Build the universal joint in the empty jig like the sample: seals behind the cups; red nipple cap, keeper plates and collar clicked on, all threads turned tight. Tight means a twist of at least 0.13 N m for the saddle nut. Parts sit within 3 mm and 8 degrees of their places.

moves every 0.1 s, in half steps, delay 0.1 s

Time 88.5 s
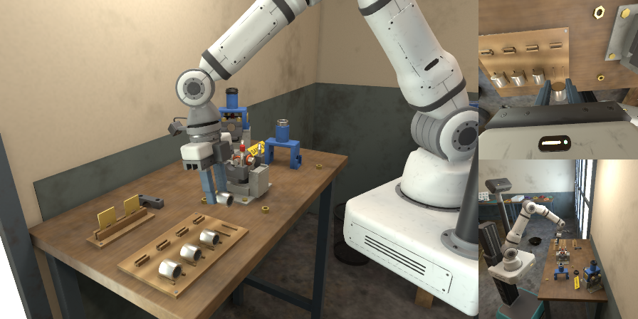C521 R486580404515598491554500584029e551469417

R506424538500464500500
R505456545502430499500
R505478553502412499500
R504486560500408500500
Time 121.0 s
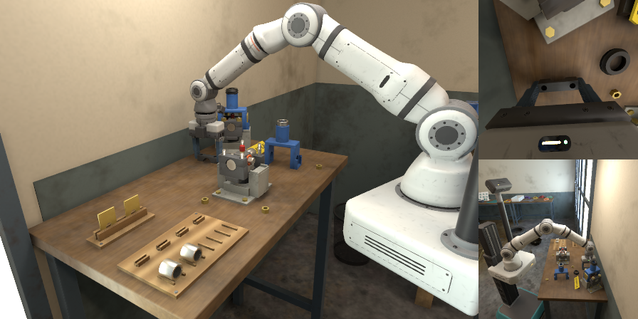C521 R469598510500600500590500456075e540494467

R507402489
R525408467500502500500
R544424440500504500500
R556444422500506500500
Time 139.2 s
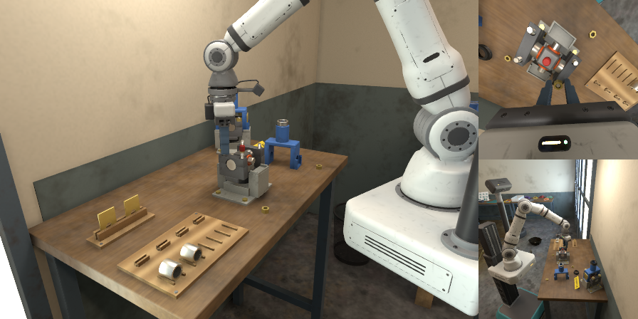C521 R487572447500600500512500401024e564462432

R499500498500460500500
R497500499500416500500
R497500499500390500500
R500500500500384500500
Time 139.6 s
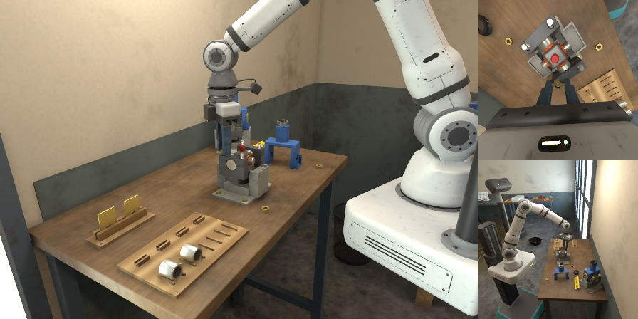C521 R487572447500600500551500414024e564462432

R500500500500384500500
R500500500500384500500
R500500500500384500500
R500500500500382500500
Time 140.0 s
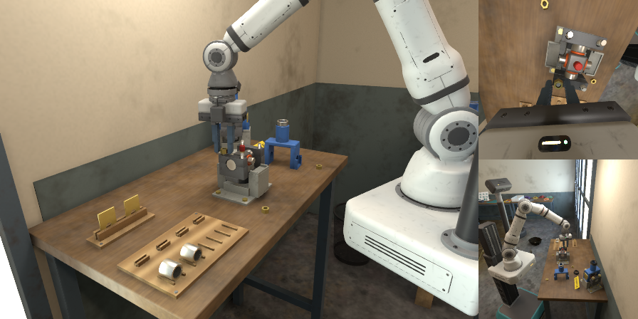C521 R487572447500600500599500483024e564462432

R500498500500382500500
R500498500500384500500
R500500500500384500500
R500500500500384500500
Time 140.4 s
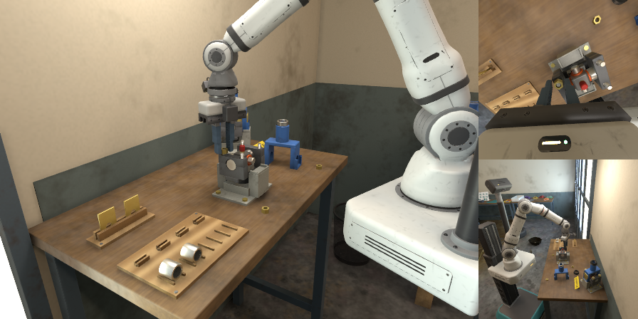C521 R487572447500600499576501565024e564462432

R500500500502384499500
R502500499502382499500
R502500499500382500500
R500500500500384500500
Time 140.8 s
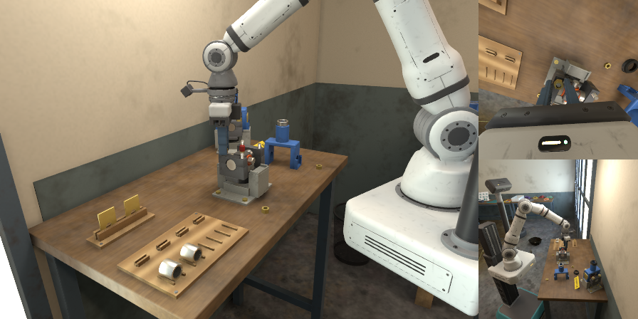C521 R487572447500600500488500599024e564462432

R500500500500384500500
R500500500500384500500
R500498500500384500500
R500498500500382500500
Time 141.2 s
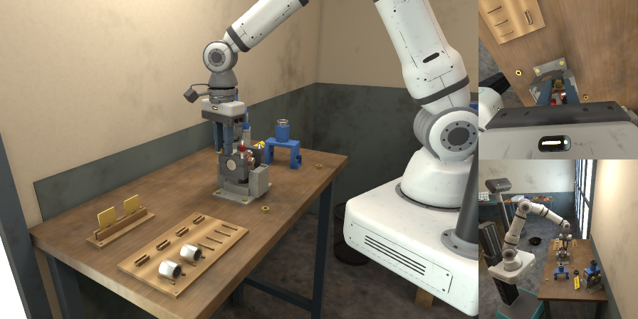C521 R487572447500600500417500555024e564462432

R500500500500382500500
R500500500500384500500
R500500500500384500500
R500500500501386502476
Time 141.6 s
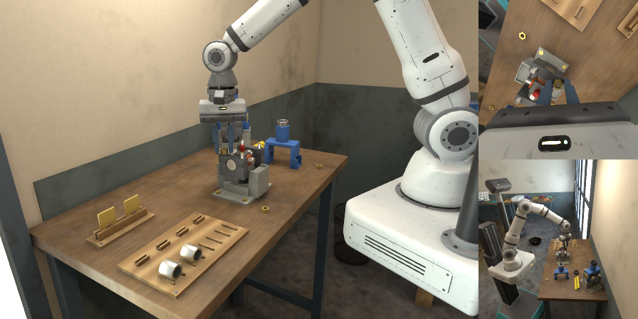C521 R487572447500600499402500482024e563462432

R500500500501422502500
R500498500500468500500
hold
hold
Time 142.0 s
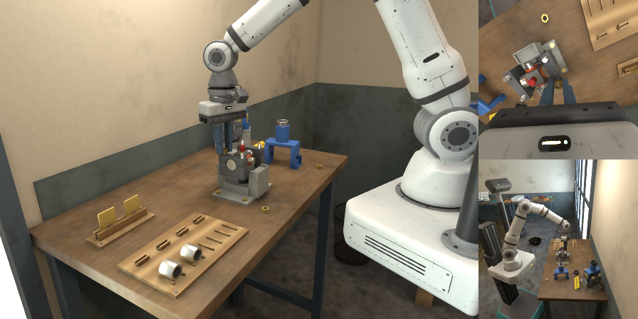C521 R487572447500600500420500440016e564462432

hold
R500500500500504500500
R500500500500538500500
R500500500500580500500
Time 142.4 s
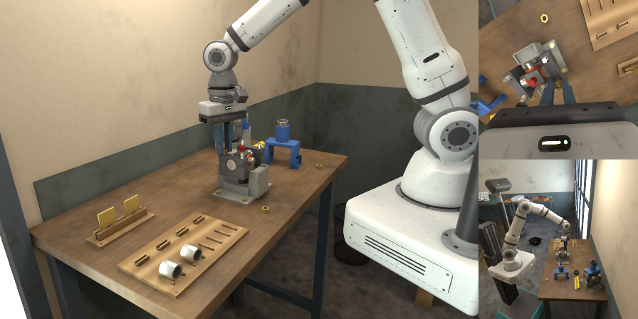C521 R487572447500600500418500443016e564462432

R500500500500602500500
R500500500500608500500
R500500500500608500500
R500500500500608500500
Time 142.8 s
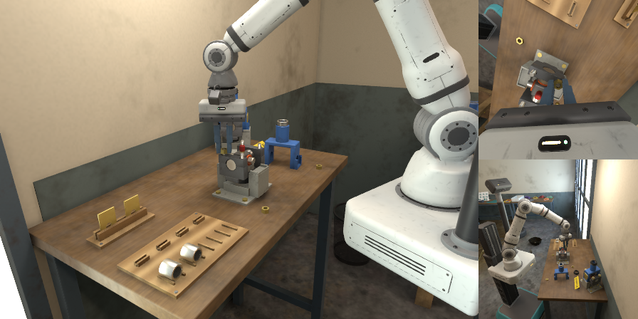C521 R487572447500600500401500515016e564462432

R500500500500608500500
R500500500500608500500
R500500500500608500500
R500500500500610500500
